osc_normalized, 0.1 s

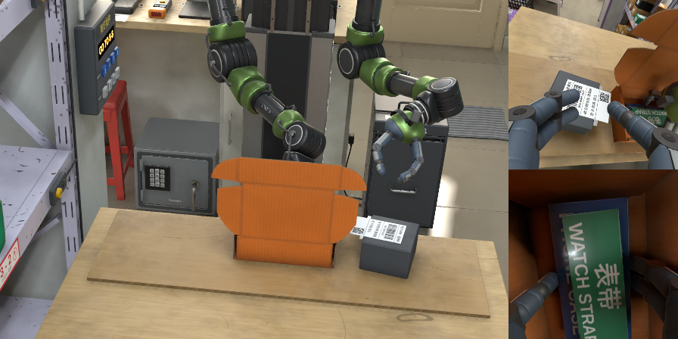R 553 34 31, 0 -17 -98, -100 1 0, 78, tips 0 -47 146, 12 48 147, -12 48 147. L 502 276 198, 77 -21 -60, -9 -97 22, 31, tips 0 25 146, 12 -24 147, -12 -24 147. Base. Camera 2180 101 1116, -87 -7 -49, -10 99 4

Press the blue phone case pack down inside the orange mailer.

[0.000, 0.000, 0.000, 0.000, 0.000, 0.000, 0.00, 0.000, 0.008, 0.000, 0.000, 0.000, 0.000, 0.000, 0.000, 0.000, 0.006, -0.048, -0.031, -0.129, 0.162, 0.178, 0.50, 0.000, 0.000, 0.000, 0.000, 0.000, 0.000, 0.000, 0.000, 0.000, 0.000, 0.000, 0.000]
